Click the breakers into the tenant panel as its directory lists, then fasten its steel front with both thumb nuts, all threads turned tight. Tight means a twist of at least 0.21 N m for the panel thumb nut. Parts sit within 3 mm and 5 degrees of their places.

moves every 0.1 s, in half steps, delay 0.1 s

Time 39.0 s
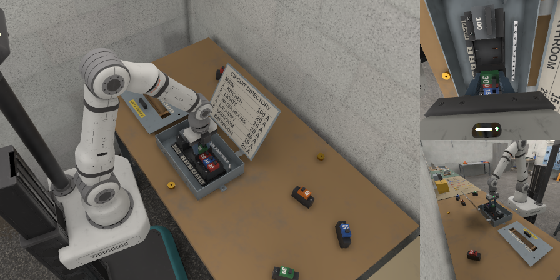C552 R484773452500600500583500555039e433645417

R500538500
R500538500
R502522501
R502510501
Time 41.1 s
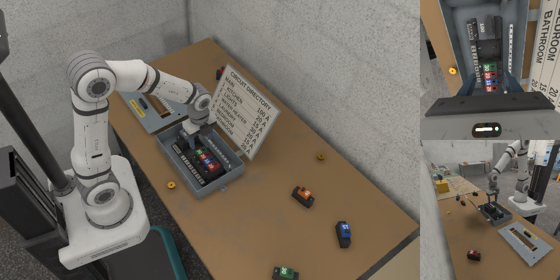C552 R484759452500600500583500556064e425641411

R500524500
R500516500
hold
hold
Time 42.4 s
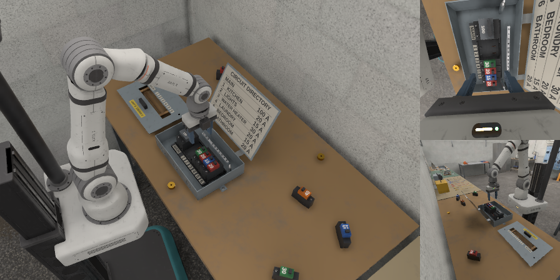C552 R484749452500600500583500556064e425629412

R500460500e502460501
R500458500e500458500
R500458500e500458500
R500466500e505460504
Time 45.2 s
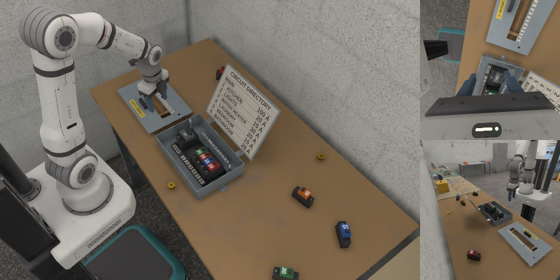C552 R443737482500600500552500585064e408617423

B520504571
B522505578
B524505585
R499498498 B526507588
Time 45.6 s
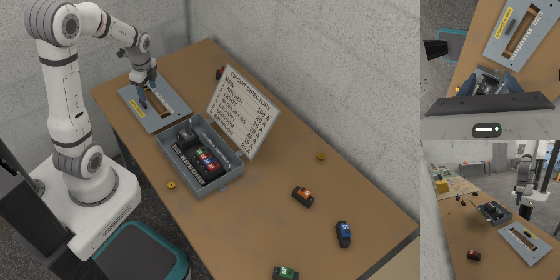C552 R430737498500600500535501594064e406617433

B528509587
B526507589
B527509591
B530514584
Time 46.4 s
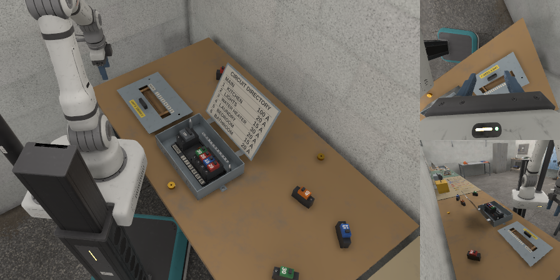C552 R385736524500600500486500599064e394617458

B521513562
B520515557
B518520545
B514518541
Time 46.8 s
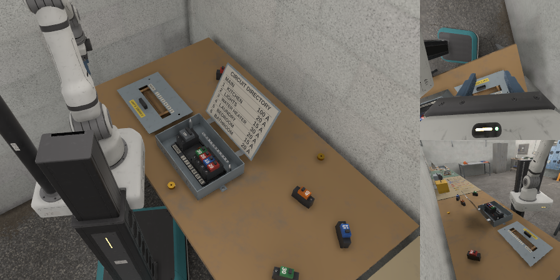C552 R365737530500600500468500595064e388617466

B511518534
R510496495 B509521520
B505522510
B500521503
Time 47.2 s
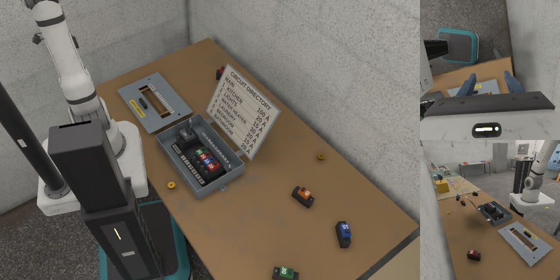C552 R354737533500600500458501591064e384617470

R507496498
hold
hold
hold
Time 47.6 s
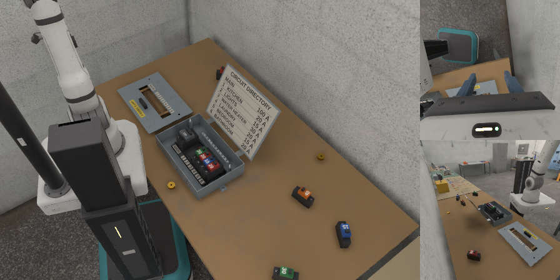C552 R354737533500600500458500591064e385617470

hold
hold
hold
R500500500
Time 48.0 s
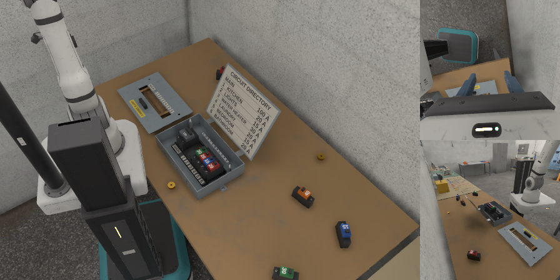C552 R354737533500600500458500591064e385617470

hold
hold
R522502504 B500500500
R547506512500504500500
R579512522500516500500
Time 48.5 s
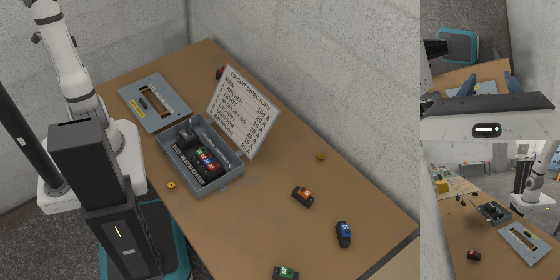C552 R357737534500600500458500591064e386617471

R604516523500528500500
R620516524500542500500
R626518532501554498500
R630520533501558498500
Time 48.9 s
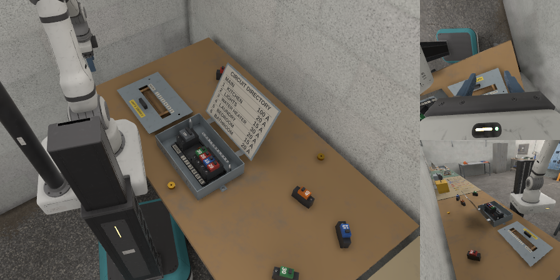C552 R379741539499600499481501598064e392617475

R631518531501558498500
R631518531501560498500
R630518533501560498500
R630518533501558498500
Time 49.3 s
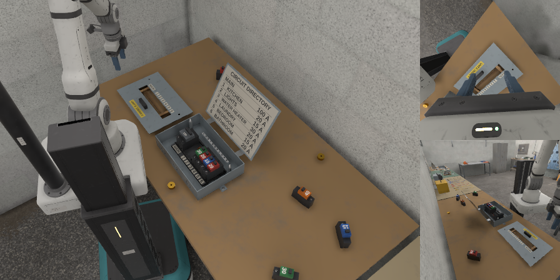C552 R406745546499600499524501597064e401620482

R631518531501558498500
R631520531501560498500
R630520533501560498500
R632520533501558498500
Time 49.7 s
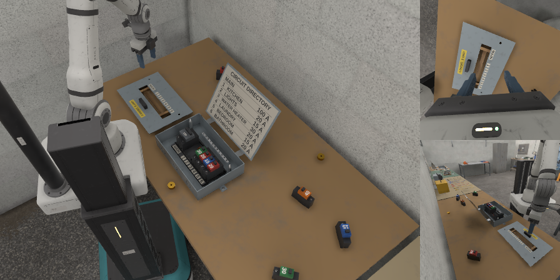C552 R433749552499600500562501579064e413625491

R633520532501558498500
R631520531500560500500
R630520533500560500500
R630522533499560498500
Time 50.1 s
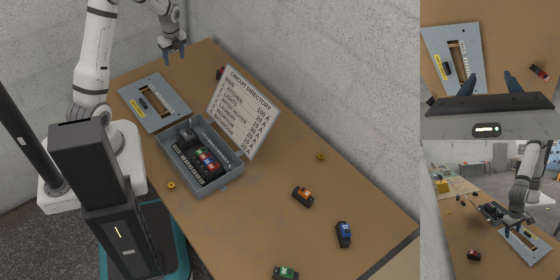C552 R460753559498600500589501546064e428634499

R630524533499558498500
R630526533501558498500
R629528530501556498500
R619530528501546498500
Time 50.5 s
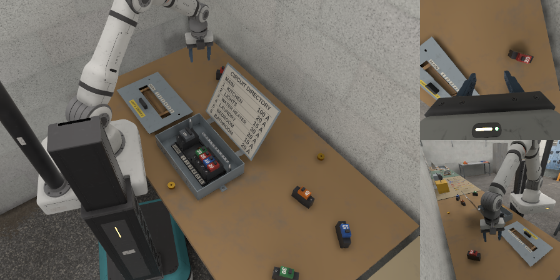C552 R488758566499600499600501505064e444648506

R603532527501534498500
R573532520501520498500
R545530511
R519518506
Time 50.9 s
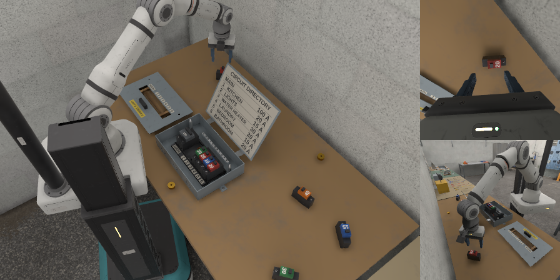C552 R507765570499600499599501484064e454662510

R506506502
hold
hold
R500500500
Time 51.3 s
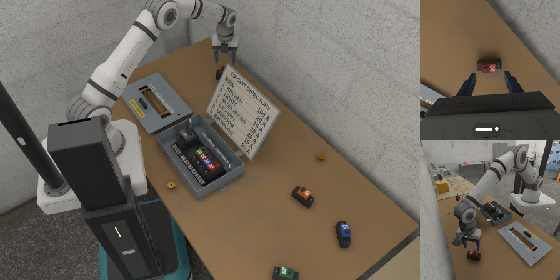C552 R508767571500600500599500484064e454663510

hold
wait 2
R499520504
R498542506
R498560506
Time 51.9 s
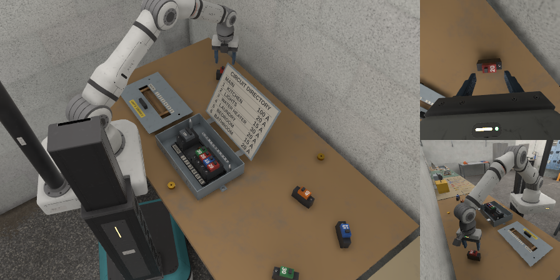C552 R508770571500600500599500484064e455665511

R499558502502500501464
R499542498
R501522498
R500508500
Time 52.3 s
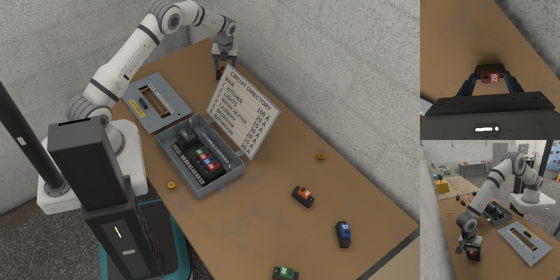C552 R508780571499600500599501484064e457670513

hold
hold
hold
hold
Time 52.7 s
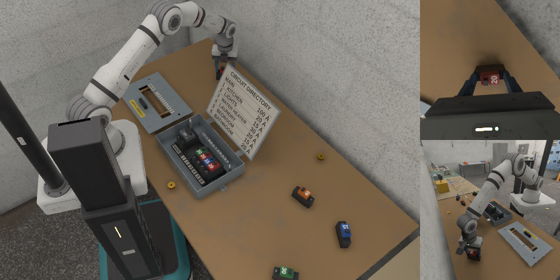C552 R508780571499600500599501484052e457670513

hold
hold
hold
R499472498500502500500
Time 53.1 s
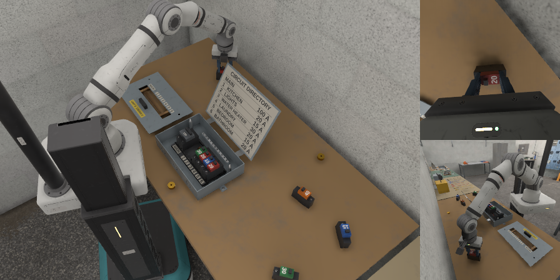C552 R508780571499600500599501484039e457670513

R497442495498508499500
R492410485500526500500
R482394470499546502500
R470394447500560500500
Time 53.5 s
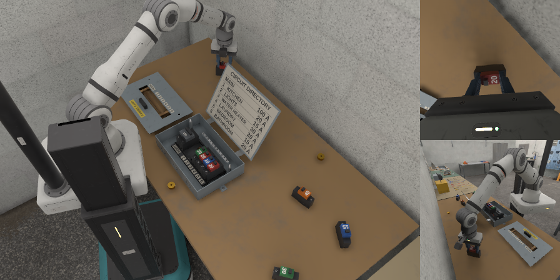C552 R507767569499600500596501472039e453658508

R459408429500566500500
R451426414500570500500
R450440403499572502500
R449454393499572502500
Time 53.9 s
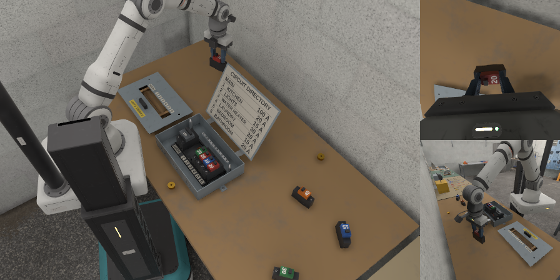C552 R498749554500600501571501430039e443639494

R450464389499570502500
R454476384498570501500
R460484382498572501500
R465492379499572502500
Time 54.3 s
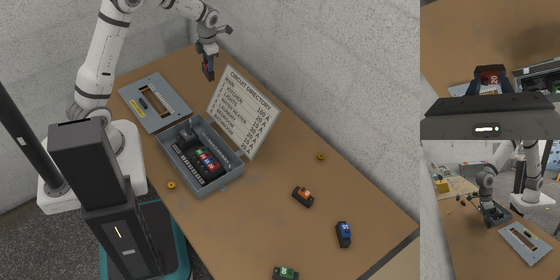C552 R488742530500600501527501404039e433626478

R468498378499570502500
R470504376498570501500
R476508378498570499500
R479514377498570499500
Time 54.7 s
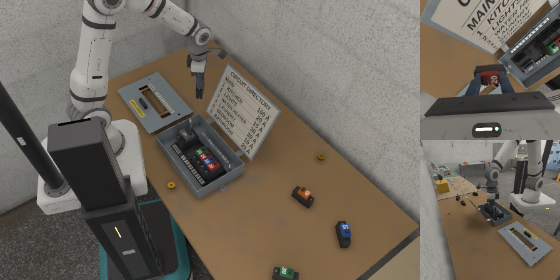C552 R482742505499600501476501403039e425619465

R481518375498570501500
R485522376499570502500
R486526381498568499500
R488534394498552499500
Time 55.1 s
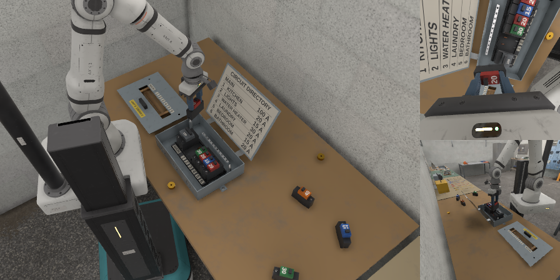C552 R478746479499600501431500427039e421617455

R491538414498534499500
R496540444498516501500
R499536470
R500524487500500500500
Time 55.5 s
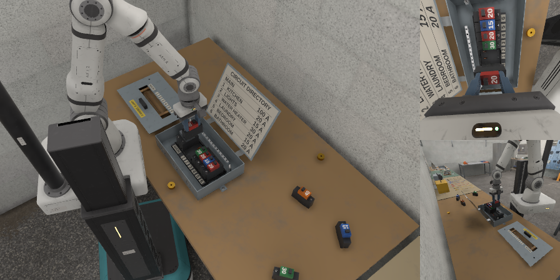C552 R476754463499600501417499444039e427618452

hold
hold
hold
hold
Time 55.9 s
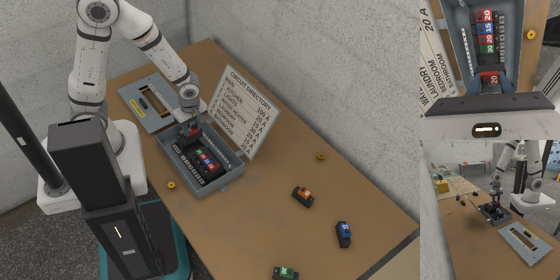C552 R476756462499600501417500444039e428619452

hold
hold
R504510501
R508524502
R508542502
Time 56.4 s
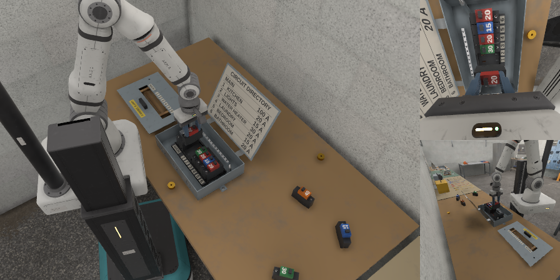C552 R477759462499600501417500444039e431620453

R504556501
R500560500
R500556500
R500546500
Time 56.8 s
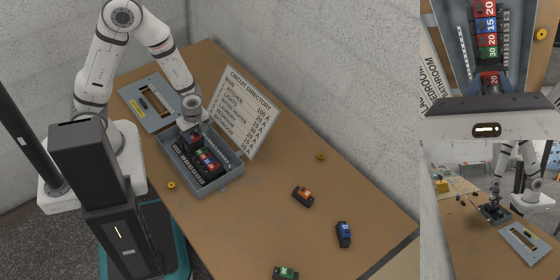C552 R477771463499600501417500444039e443626455

R499538502
R499536502
R498536499
R499520502
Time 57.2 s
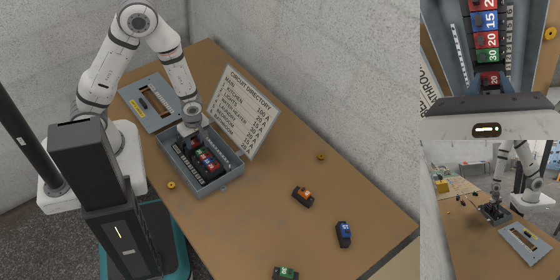C552 R477776462499600501417500444039e450629456

R501510502
R501500502
R501492502
hold
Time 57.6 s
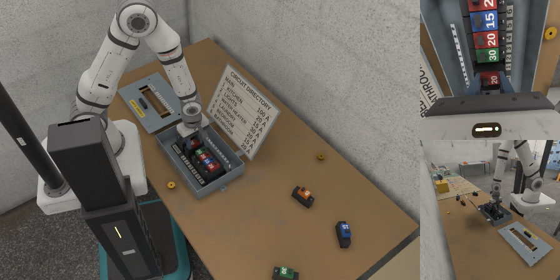C552 R477776462499600501417500444039e449629456

hold
R501492502500500500513
hold
hold
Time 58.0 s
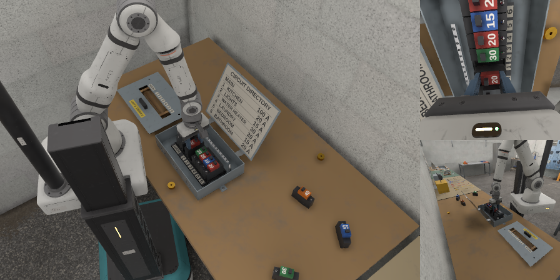C552 R477776463500600501417500444052e448628456

hold
R500496500
R500478500
R498458499500496500512
